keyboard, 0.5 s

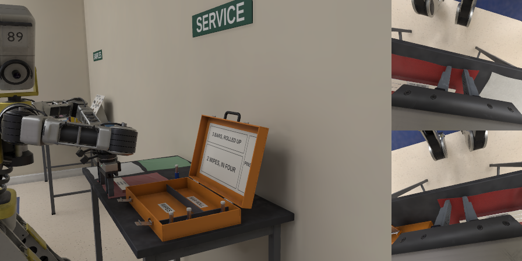R -340 436 1328, 0 100 0, -44 0 90, 28. L -410 436 1480, 0 100 0, -43 0 90, 27. Base. Camera 450, 0 16 99, 100 3 0

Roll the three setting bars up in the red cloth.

R> a1 r1 w2 x11 L> d1 r1 s3 x9
